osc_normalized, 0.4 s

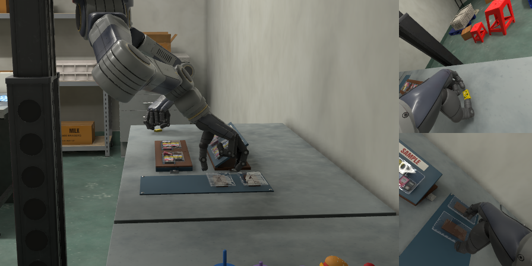R 364 -196 50, 0 -1 -100, 100 0 0, 66, tips 15 6 124, 23 88 125, 7 88 125, -10 41 66, -21 39 59. L 217 519 5, 0 0 -100, 78 62 0, 16, tips 18 -25 107, 17 -69 108, 7 -43 74, -10 -40 66, -22 -39 60. Base. Camera 191 -1601 407, 8 98 -19, 100 -8 0

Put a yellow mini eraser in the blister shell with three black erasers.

[-0.001, 0.000, -0.002, 0.000, 0.000, 0.000, -0.39, 0.000, 0.000, 0.000, 0.000, 0.000, 0.000, 0.000, 0.000, 0.000, 0.000, 0.000, 0.000, 0.000, 0.000, 0.000, -0.002, -0.003, -0.021, 0.000, 0.000, 0.000, 0.83, 0.000, -0.031, 0.000, 0.003, 0.048, 0.001, 0.000, 0.000, 0.000, 0.000, 0.000, 0.000, 0.000, 0.000, 0.000, 0.000, 0.000, 0.000]
